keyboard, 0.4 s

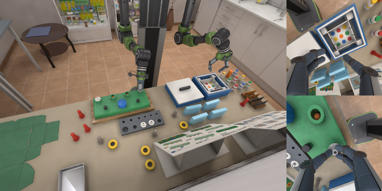R 9 700 632, 0 100 0, 10 0 99, 6, tips 0 -12 145, 12 11 147, -12 10 146. L 532 597 734, 0 100 0, 96 0 -28, 44, tips 0 31 145, 12 -30 147, -12 -30 147. Base. Camera 814, 3 78 63, 100 -4 0

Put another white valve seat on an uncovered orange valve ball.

R> f4 x6
